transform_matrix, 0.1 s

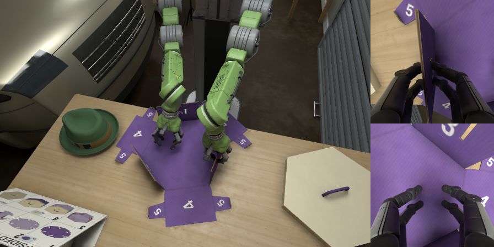R 645 -64 49, 31 -10 -94, 0 -99 10, 38, tips 19 -27 147, 18 27 147, -18 27 146, -18 -27 147. L 670 156 85, 3 14 -99, -20 -97 -14, 0, tips 18 3 145, 18 -9 146, -18 -6 145, -18 6 146. Base. Camera 1042 181 868, -52 -20 -83, -27 96 -6
right matrix: 0.950 -0.004 0.313 0.645 0.028 -0.995 -0.099 -0.064 0.312 0.102 -0.944 0.049; gripper: 0.038; thumb: 0.019 -0.027 0.147; index: 0.018 0.027 0.147; middle: -0.018 0.027 0.146; ring: -0.018 -0.027 0.147
left matrix: 0.979 -0.204 0.028 0.670 -0.205 -0.969 0.137 0.156 -0.001 -0.140 -0.990 0.085; gripper: 0.000; thumb: 0.018 0.003 0.145; index: 0.018 -0.009 0.146; middle: -0.018 -0.006 0.145; ring: -0.018 0.006 0.146
base: 0.000 0.000 0.000

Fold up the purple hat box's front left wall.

right matrix: 0.950 -0.004 0.313 0.645 0.028 -0.995 -0.099 -0.064 0.312 0.102 -0.945 0.048
left matrix: 0.978 -0.205 0.029 0.670 -0.207 -0.969 0.137 0.156 0.000 -0.140 -0.990 0.084; thumb: 0.018 0.004 0.145
